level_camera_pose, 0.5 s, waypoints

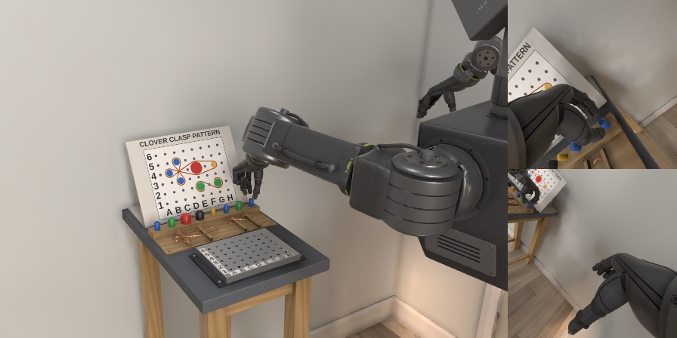R 478 345 1289, 0 100 0, -67 0 74, 81, tips 13 -10 103, 18 89 104, 3 90 105, -11 90 102, -24 88 86. L -4 540 1248, 0 100 0, 53 0 -85, 23, tips 13 -21 104, 20 -57 105, 5 -57 105, -8 -34 56, -18 -33 50. Base. Camera 1378, 0 35 94, 100 -1 0
R619586572500600500433500574081t500500500i500500500m500500500r500500500l500500500 L499635562500600500553500415023t500500500i500500500m500500500r500500500l500500500 B500500500

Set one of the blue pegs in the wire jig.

L499640562500600500553500415010t500493500i500507500m500508500l501500500
